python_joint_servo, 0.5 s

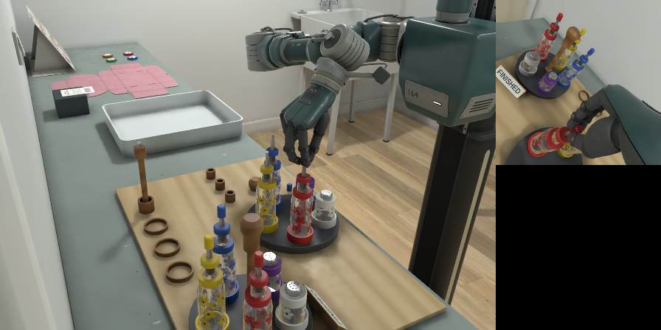R joints 86 20 -76 114 55 -95 74, 482 90 223, 0 0 -100, 97 25 0, 4, tips 14 37 124, 24 53 126, 6 58 125, -10 43 56, -22 42 51. Torso joints 624. Base. Camera 930 747 621, -39 -79 -47, -90 44 0
arm.servo_j([1.498, 0.341, -1.325, 1.996, 0.961, -1.654, 1.294])
arm.gripper.move(0.004)
arm.move_thumb(0.014, 0.037, 0.124)
arm.move_index(0.024, 0.053, 0.126)
arm.move_middle(0.006, 0.058, 0.125)
arm.move_ring(-0.010, 0.043, 0.056)
arm.move_little(-0.022, 0.042, 0.051)
torso.move(0.624)
base.move(0.000, 0.000, 0.000)

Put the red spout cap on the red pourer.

arm.servo_j([1.486, 0.342, -1.333, 1.998, 0.946, -1.649, 1.296])
arm.gripper.move(0.000)
arm.move_thumb(0.014, 0.046, 0.121)
arm.move_index(0.023, 0.049, 0.124)
arm.move_middle(0.006, 0.053, 0.123)
arm.move_ring(-0.010, 0.042, 0.057)
arm.move_little(-0.022, 0.042, 0.052)
